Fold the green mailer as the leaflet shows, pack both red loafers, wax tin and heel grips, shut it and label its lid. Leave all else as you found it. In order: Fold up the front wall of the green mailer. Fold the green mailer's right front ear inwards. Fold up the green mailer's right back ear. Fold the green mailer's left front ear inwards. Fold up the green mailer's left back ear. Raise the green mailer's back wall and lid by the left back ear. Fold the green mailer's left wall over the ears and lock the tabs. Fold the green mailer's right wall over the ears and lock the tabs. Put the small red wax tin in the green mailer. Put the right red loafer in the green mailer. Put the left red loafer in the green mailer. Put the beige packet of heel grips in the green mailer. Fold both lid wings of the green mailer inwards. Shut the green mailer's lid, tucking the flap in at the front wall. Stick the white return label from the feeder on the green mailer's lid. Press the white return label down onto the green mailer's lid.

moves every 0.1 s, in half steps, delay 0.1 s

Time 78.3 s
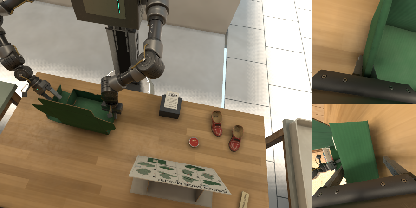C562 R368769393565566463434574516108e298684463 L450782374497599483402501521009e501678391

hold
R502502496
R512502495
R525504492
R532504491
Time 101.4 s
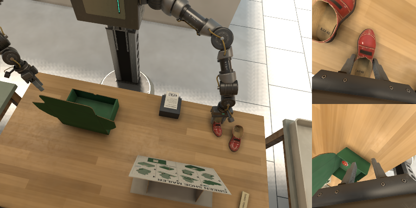C562 R353746400533592478452537580045e294662462 L604779369500598478400500497050e585672431

L489422502
L469412504500502500500
L437420504500504500500
L407438507500504500500
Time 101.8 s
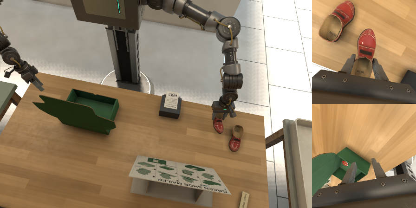C562 R353746400533592477452537580045e294662462 L598762370500597478400500498049e591663438

L393450509501506502500
L390454508501506502500
L390462508501506502500
L386470510
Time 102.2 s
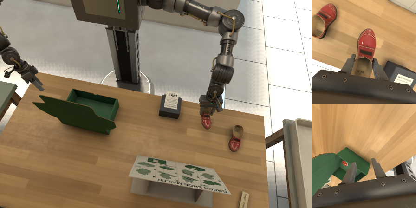C562 R353746400533592478452537580045e294662462 L575753372500598478400500502049e592659440

L383482509500504500500e485490468
L380492509500504500500e475492456
L382498511501504502500e469494447
L382498511501504502500e463496439
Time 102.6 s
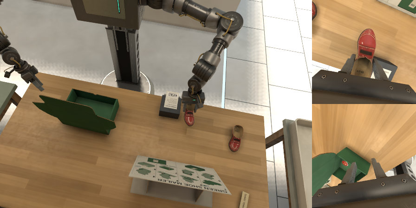C562 R353746400533592477452537580045e294662462 L551750374499598478400500505049e587658432

L382500511500504500500e456500435
L380498509500504500500e445502431
L382500511501504502500e438498427
L382500511501504502500e428496427
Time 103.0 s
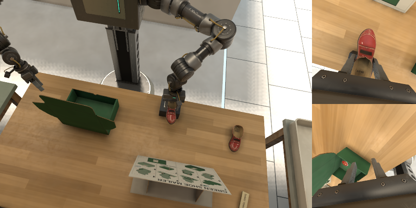C562 R353746400533592477452537580045e294662462 L529750375499598478400500507049e579658422

L383500509500504500500e420500427
L383498509500504500500e412504430
L382498511500506500500e401494430
L382498511e392490435
